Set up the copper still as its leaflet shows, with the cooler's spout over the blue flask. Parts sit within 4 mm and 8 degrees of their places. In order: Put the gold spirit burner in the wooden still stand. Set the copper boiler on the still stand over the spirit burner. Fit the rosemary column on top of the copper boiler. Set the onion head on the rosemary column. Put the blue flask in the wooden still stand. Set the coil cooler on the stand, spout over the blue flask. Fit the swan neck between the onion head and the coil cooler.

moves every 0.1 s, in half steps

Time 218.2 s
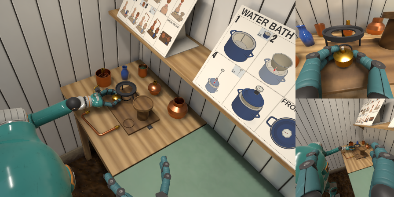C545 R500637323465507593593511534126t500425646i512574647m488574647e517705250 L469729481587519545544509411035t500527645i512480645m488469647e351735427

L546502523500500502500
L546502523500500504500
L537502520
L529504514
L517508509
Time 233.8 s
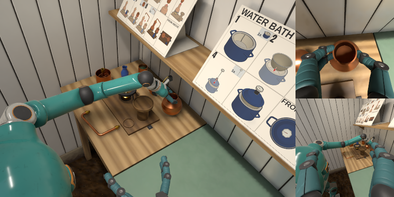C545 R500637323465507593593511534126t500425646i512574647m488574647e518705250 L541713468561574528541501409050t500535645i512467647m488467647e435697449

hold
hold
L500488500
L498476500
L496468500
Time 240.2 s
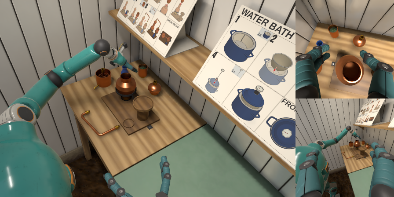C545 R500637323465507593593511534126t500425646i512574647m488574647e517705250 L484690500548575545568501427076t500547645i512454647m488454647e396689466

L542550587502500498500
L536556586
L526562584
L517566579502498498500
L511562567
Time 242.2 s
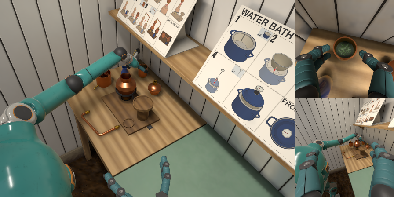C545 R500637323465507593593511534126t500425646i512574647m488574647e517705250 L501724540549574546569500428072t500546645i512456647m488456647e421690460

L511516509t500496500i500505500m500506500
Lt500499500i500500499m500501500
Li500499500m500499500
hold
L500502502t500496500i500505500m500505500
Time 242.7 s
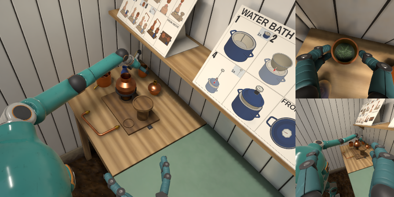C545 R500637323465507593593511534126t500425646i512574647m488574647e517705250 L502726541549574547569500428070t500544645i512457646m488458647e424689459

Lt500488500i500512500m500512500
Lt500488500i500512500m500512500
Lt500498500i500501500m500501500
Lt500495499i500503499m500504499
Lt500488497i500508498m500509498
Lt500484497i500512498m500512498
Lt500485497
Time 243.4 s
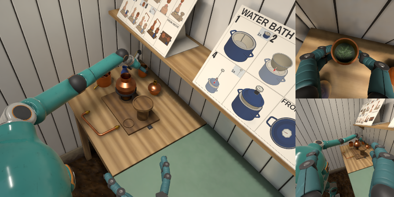C545 R500637323465507593593511534126t500425646i512574647m488574647e517705250 L502727542549574547569500428051t500535645i512467646m488467646e424689459

Lt500483496i500514498m500514497
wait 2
L500486500m500514498
L500474498
L498468498
L494468494
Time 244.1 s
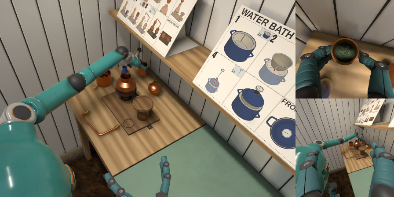C545 R500637323465507593593511534126t500425646i512574647m488574647e517705250 L502721541549574547569500428051t500535645i512467646m488467647e423688459

L485456487
L477446480500498500500e451504519
L464436466500496500500
L453430453500496500500
L446426445
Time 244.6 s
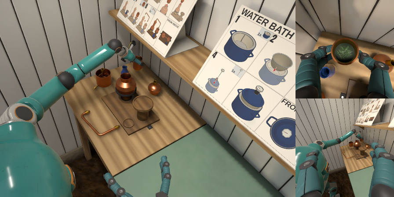C545 R500637323465507593593511534126t500425646i512574647m488574647e517705250 L493705532548573549571500430051t500535645i512467646m488467647e409689464

L444432440498498500500
L444436436498498500500
L448440435498498500500
L460446441e456480507
L470454448
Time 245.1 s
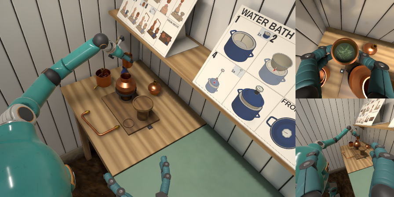C545 R500637323465507593593511534126t500425646i512574647m488574647e517705250 L479689515547573549572500431051t500535645i512467646m488467647e393687467

L481464461
L490474471
L494478472
L496478464
L499476448500500500500
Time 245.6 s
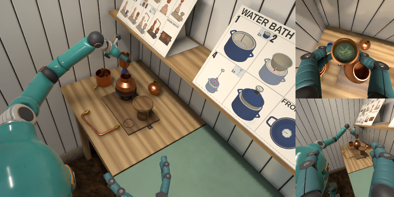C545 R500637323465507593593511534126t500425646i512574647m488574647e517705250 L477683507547574549572500431051t500535645i512467646m488467647e390685468

L503476432
L509490427500502500500
L514504435
L513508451
L510508467
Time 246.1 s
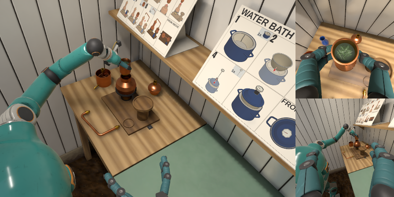C545 R500637323465507593593511534126t500425646i512574647m488574647e517705250 L479681489547573549572500430051t500535645i512467646m488467647e393685467

L505506484
hold
hold
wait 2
L500508502500500502500
L502518502502500502500
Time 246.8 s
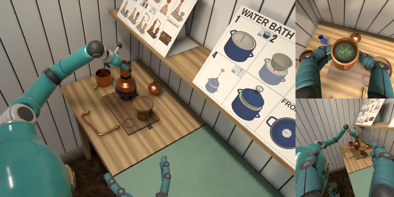C545 R500637323465507593593511534126t500425646i512574647m488574647e517705250 L479683488547574549572501430051t500535645i512467646m488467647e394686467

L502520500
L500516500
L500516500
L500516498
hold
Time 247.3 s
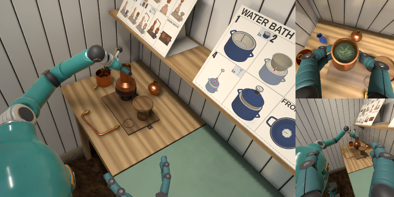C545 R500637323465507593593511534126t500425646i512574647m488574647e517705250 L480688488547574549572501430051t500535645i512467646m488467647e393689467

hold
hold
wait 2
Lt500491499i500507499m500507499
L500500500t500499500i500501500m500501500
Lt500502500i500499500m500499500
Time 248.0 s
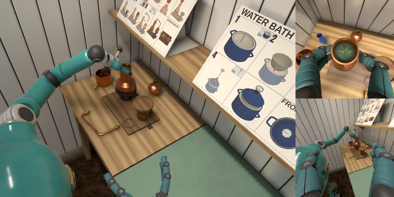C545 R500637323465507593593511534126t500425646i512574647m488574647e517705250 L480688488547574549572501430054t500537645i512466647m488466647e393689467

Lt500503500i500497500m500497500
Lt500503500i500496500m500496500
Lt500507500i500492500m500491500
Lt500507500i500491500m500491500
Lt500506500
hold
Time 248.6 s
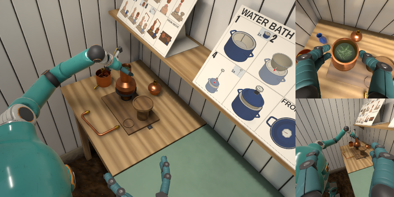C545 R500637323465507593593511534126t500425646i512574647m488574647e517705250 L480688488547574549572501430072t500545645i512456647m488456647e393689467

Li500499500m500499500
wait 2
L494490494
L487480487e490480505
L483472481e482468507
L481468479e484464505
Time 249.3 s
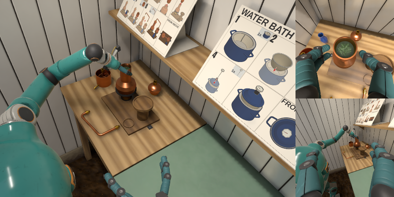C545 R500637323465507593593511534126t500425646i512574647m488574647e518705250 L477684485547574549572501430073t500546645i512456647m488456647e391685467

L487474481500502500500e488472503
L493482480502504498500
L496486470504508494500
L501480458505512492500t500504500i500496500m500496500
L512480445507512489500t500513500i500487500m500487500
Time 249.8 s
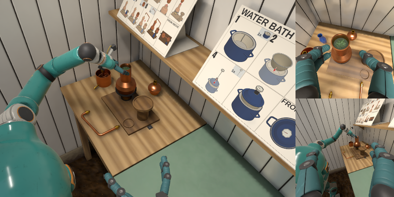C545 R500637323465507593593511534126t500425646i512574647m488574647e517705250 L475678478552570548568500426074t500546645i512455647m488455647e388682468

L522480436507510487500t500515500i500484500m500484500
L526486444505506488500t500513500
L530494462503502492500
L528500476502500494500
L527502482500498496500t500501500
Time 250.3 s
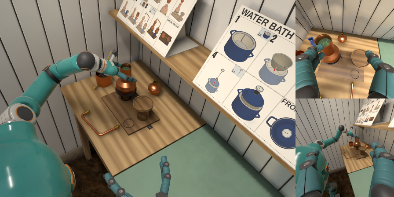C545 R500637323465507593593511534126t500425646i512574647m488574647e517705250 L482675465561563549564498423105t500562646i512440647m488440647e396684467

L535508486500494498500
L549514489500490498500
L568526499498484496500
L579538511496478498500
L582548523496474500500t500499500e573512477
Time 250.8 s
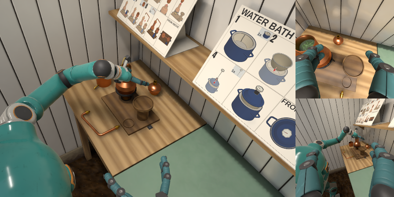C545 R500637323465507593593511534126t500425646i512574647m488574647e517705250 L497681464555563555573495432106t500563646i512439647m488439647e412686464

L579556535494472502500e567510475
L571562545494470502500e562514472
L561566550494468502500e558514470
L552570555492466505500
L540572557492466507500
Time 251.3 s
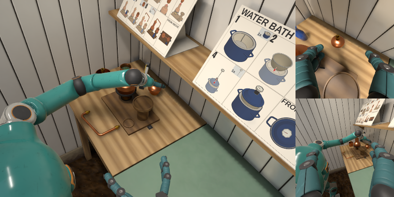C545 R500637323465507593593511534126t500425646i512574647m488574647e517705250 L516698476535568564590494457105t500562646i512439647m488439647e429690456

L528572558494466506500
L518570557494466506500
L509560549494472504500
L501550542494478504500
L496536532496484504500
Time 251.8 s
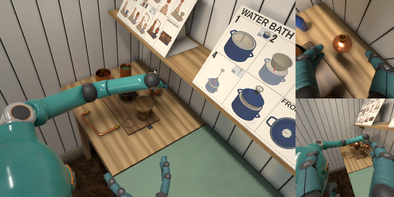C545 R500637323465507593593511534126t500425646i512574647m488574647e517705250 L520715490512573567599498484105t500562646i512439647m488439647e440691448

L497524520498488502500
L499512508
hold
hold
hold
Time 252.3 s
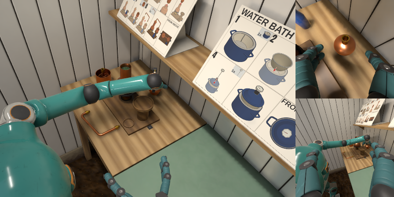C545 R500637323465507593593511534126t500425646i512574647m488574647e517705250 L520718492508574567599499489105t500562646i512439647m488439647e442691446

hold
L501508508t500495500i500505500m500504500
L501516516
L502526524m500504500
L502532530t500498500i500504500m500504500
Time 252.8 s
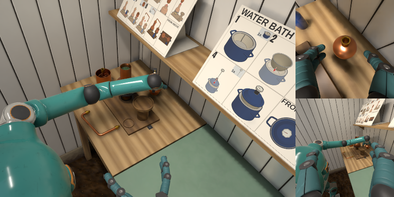C545 R500637323465507593593511534126t500425646i512574647m488574647e517705250 L520722496508574567599499489097t500557646i512444647m488443647e442691446

L502532532t500498500m500504500
L502530528t500498500
L501524520t500499500i500502500m500501500
L503516514t500494500i500506500m500505500
L502508506t500499500i500501500m500501500
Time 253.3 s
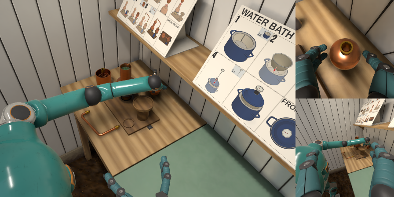C545 R500637323465507593593511534126t500425646i512574647m488574647e517705250 L521728502508574567599499489088t500553646i512449647m488448647e444692444

L500502502i500499500
Li500497500m500498500e498494504
Lt500497500i500504500m500504500
Lt500488500i500512500m500511500
Lt500487500m500511500
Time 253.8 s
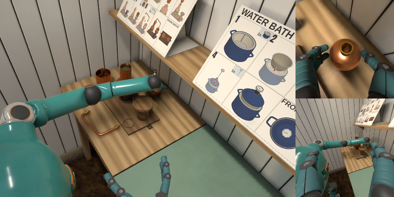C545 R500637323465507593593511534126t500425646i512574647m488574647e517705250 L521729503508574567599499489077t500548646i512454647m488454647e444691444

Li500505500m500510500
Lt500505500m500500499
Lt500499500i500506500m500505500
Lt500490499i500510499m500509499
Lt500484499i500512499m500512499
Lm500510499
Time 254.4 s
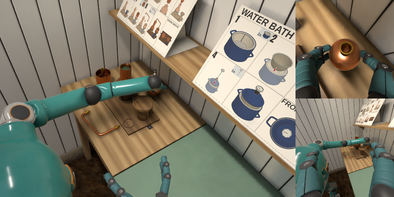C545 R500637323465507593593511534126t500425646i512574647m488574647e517705250 L521729503508574567599499489072t500547646i512458647m488458646e444691444

Lt500481498i500514499m500514499
hold
Li500515499
Li500515498
L500498500
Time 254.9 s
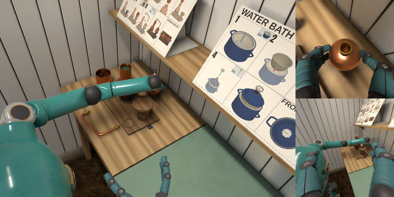C545 R500637323465507593593511534126t500425646i512574647m488574647e517705250 L521729503508574567599499489071t500546645i512458647m488458647e444691444

L500488500
L500478500
L500474494500502500500
L499474488500506502500
L499466478500512502500
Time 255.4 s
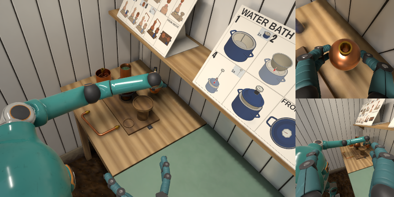C545 R500637323465507593593511534126t500425646i512574647m488574647e517705250 L521723501510574566599500485071t500546645i512458647m488458647e443690446

L498456468500518500500
L495444452500526500500
L488436441500530500500e458496533
L483430433500534500500e456490533
L477428431500536500500e460490529
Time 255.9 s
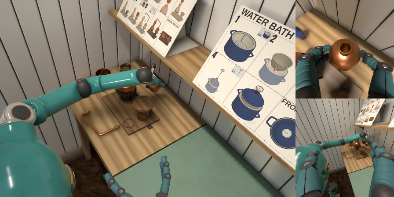C545 R500637323465507593593511534126t500425646i512574647m488574647e517705250 L518708487526574563593500463071t500546645i512458647m488458647e433690454

L471428432498536500500e462486527
L464428434498534502500e464482524
L456426443500534502500e462478525
L449426451500536500500e456476525
L442426468498536500500e450474525
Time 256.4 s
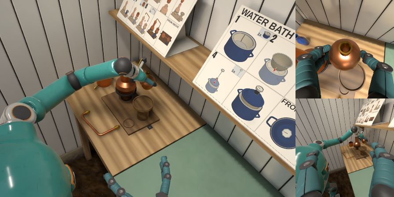C545 R500637323465506593593511534126t500425646i512574647m488574647e517705250 L506686469546573550573500431071t500546645i512458647m488458647e421685461

L437424484498536500500e444468526
L436428504498534502500e422452531
L437436520498532500500e418450526
L444448530498526500500e427468517
L456464533500520500500
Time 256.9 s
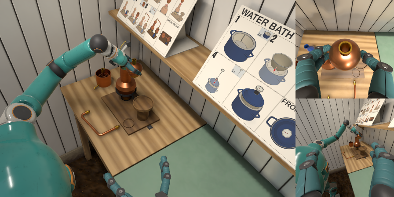C545 R500637323465507593593511534126t500425646i512574647m488574647e517705250 L490670473558574534550501414071t500546645i512458647m488458647e402675468

L472480530500514500500
L480486525500508500500
L480492527500508500500
L476494534500508500500
L471502542500510500500
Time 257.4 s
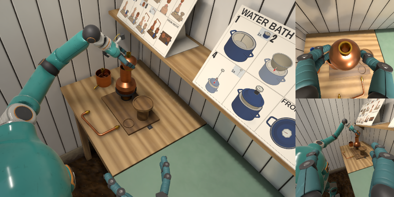C545 R500637323465507593593511534126t500425646i512574647m488574647e517705250 L484667481561574529542501409071t500546645i512458647m488458647e393674469

L469506546500510500500
L474508538500508500500
L484506525
L491504513
hold
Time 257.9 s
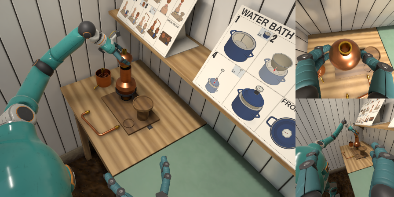C545 R500637323465507593593511534126t500425646i512574647m488574647e517705250 L479669488562574526537500407071t500546645i512458647m488458647e386675469

hold
hold
hold
L502510500502500502500
L504520500504502502500
L504522500
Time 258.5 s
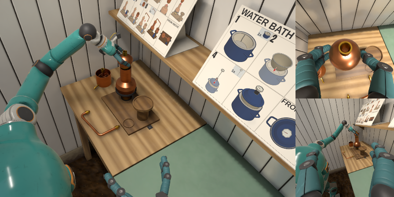C545 R500637323465507593593511534126t500425646i512574647m488574647e517705250 L479671488562574527537502407071t500546645i512458647m488458647e386676468

L500518500
L500516500
L500516500
L500510500
hold
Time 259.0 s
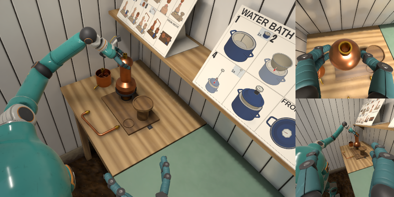C545 R500637323465507593593511534126t500425646i512574647m488574647e517705250 L480675488562574527537503407071t500546645i512458647m488457647e384678468

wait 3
Lt500491500i500508500m500507500
Lt500500499i500501500m500501500
Lt500502500i500499500m500499500
Lt500503500i500497500m500497500
Lt500503500i500496500m500496500
Lt500507500i500491500m500491500
Li500490500m500490500
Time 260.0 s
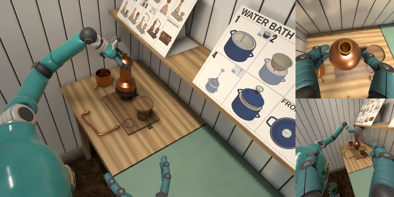C545 R500637323465507593593511534126t500425646i512574647m488574647e517705250 L480676488562574527537503407084t500553645i512451647m488451647e384678468

hold
hold
Li500499500
hold
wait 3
L492490497
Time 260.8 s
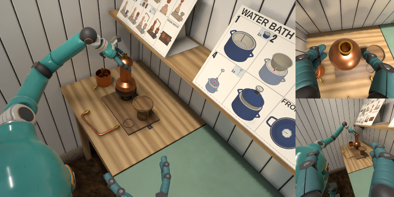C545 R500637323465507593593511534126t500425646i512574647m488574647e517705250 L480676488562574527537503407093t500555645i512446647m488446647e384678468

L482478493
L475472490
L475472488
L477476491
L478484493498502502500
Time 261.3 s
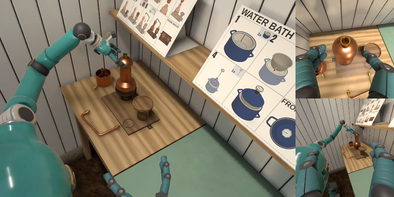C545 R500637323465507593593511534126t500425646i512574647m488574647e517705250 L474669486562574527537503407093t500555645i512446647m488446647e381675468

L468498498496504502500
L454512503494504504500t500495500i500503500m500504500
L445530518492502505500t500494500i500504500
L442550534494500506500i500504500m500504500
L453566549494494506500i500504500m500505500
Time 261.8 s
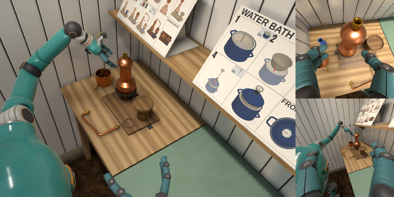C545 R500637323465507593593511534126t500425646i512574647m488574647e517705250 L461675489560577522535500406084t500550645i512449647m488449647e371679466

L468570560496488504500i500504500m500505500
L484572567498484504500t500499500i500504500m500505500
L499574570500482502500t500498500i500504500m500503500
L513574571502480502500t500501500i500500499m500501500
L523572569502478502500t500496501i500503500m500504500
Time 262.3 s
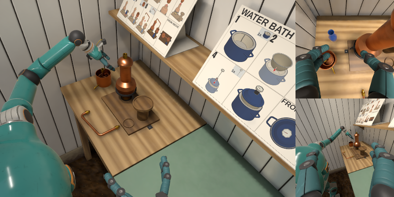C545 R500637323465507593593511534126t500425646i512574647m488574647e517705250 L458692506555579527546498411078t500549645i512453647m488454647e369688465

L528568566502476502500t500498500i500501500m500501500
L530568560502474500500t500496500i500504500m500503500
L527562550504476498500t500499500i500500501m500499500
L523550541504480500500i500499500
L516534527502484500500t500501500i500499500m500498500
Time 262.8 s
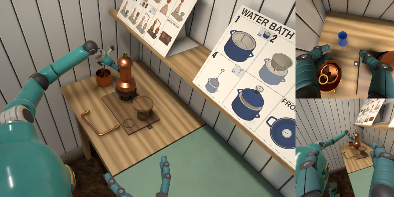C545 R500637323465507593593511534126t500425646i512574647m488574647e517705250 L465712523546579540565500424073t500546646i512455647m488456647e378694465

L509524515502490500500
L503512508
hold
hold
hold
hold
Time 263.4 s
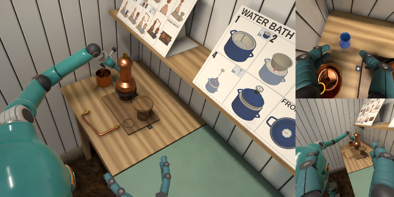C545 R500637323465507593593511534126t500425646i512574647m488574647e517705250 L466715526545579543569501427075t500547645i512455647m488455647e380696465

L507510508500498498500t500495500i500505500m500505500
L513524515
L521538521498500500500t500495500i500505500m500505500
L526546524498500500500t500499500i500501500m500501500
L528550526t500496500i500503500m500503500
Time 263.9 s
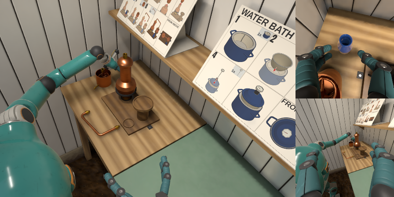C545 R500637323465507593593511534126t500425646i512574647m488574647e517705250 L470721529545579542569500428065t500542646i512459647m488459647e386698464

L526546526t500497500
L521534519t500495500i500504500m500504500
L513524513t500499500i500501500m500501500
L506514506
hold
